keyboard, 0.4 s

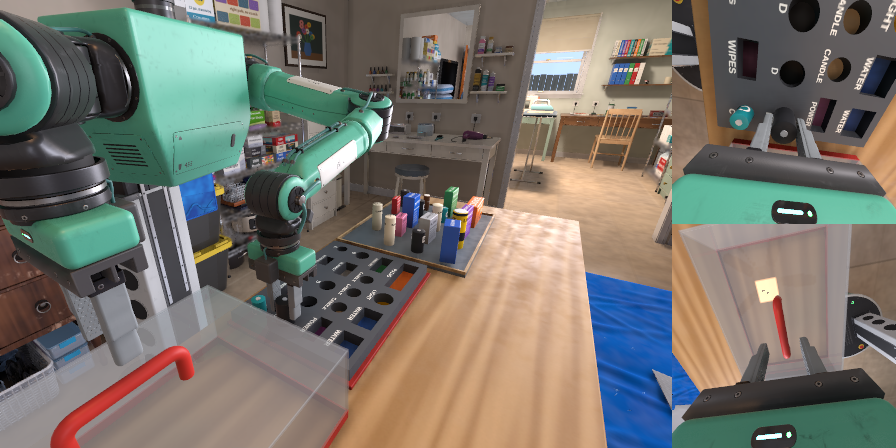R -203 199 225, 0 100 0, -85 0 53, 46. L -94 359 471, 0 100 0, 84 0 -54, 33. Camera 608, 0 39 92, 100 1 0

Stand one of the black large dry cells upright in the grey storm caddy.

L> a1 f8 x4
